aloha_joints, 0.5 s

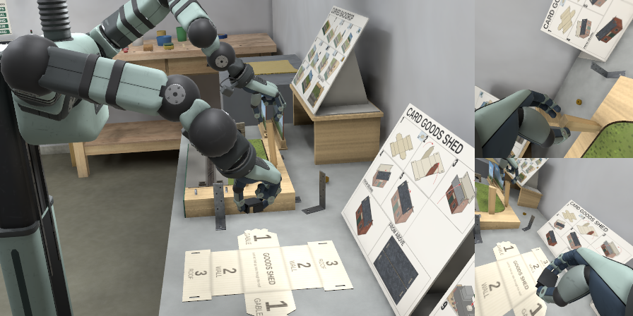R joints 159 67 1 82 30 -48 -82, 463 -461 190, -13 28 -95, 91 42 0, 26, tips 13 17 105, 20 55 105, 5 55 105, -9 37 47. L joints 126 -2 60 94 69 8 -1, 543 14 201, 9 21 -97, -100 3 -9, 28, tips 12 -19 104, 20 -60 105, 5 -60 105, -8 -34 55. Torso joints 783. Base. Camera 406 -1306 590, 4 94 -35, 100 -6 -5
[2.195, -0.037, 1.043, 1.644, 1.205, 0.144, -0.023, 0.35, 0.012, -0.019, 0.104, 0.020, -0.060, 0.105, 0.005, -0.060, 0.105, -0.008, -0.034, 0.055, 2.780, 1.164, 0.022, 1.430, 0.522, -0.835, -1.432, 0.32, 0.013, 0.017, 0.105, 0.020, 0.055, 0.105, 0.005, 0.055, 0.105, -0.009, 0.037, 0.047, 0.783, 0.000, 0.000, 0.000]

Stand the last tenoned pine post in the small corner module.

[2.148, -0.022, 1.009, 1.656, 1.159, 0.193, -0.021, 0.35, 0.013, -0.019, 0.104, 0.020, -0.060, 0.105, 0.005, -0.060, 0.105, -0.008, -0.034, 0.055, 2.782, 1.165, 0.021, 1.430, 0.523, -0.836, -1.434, 0.13, 0.014, 0.027, 0.103, 0.019, 0.050, 0.104, 0.005, 0.050, 0.103, -0.009, 0.037, 0.047, 0.783, 0.000, 0.000, 0.000]
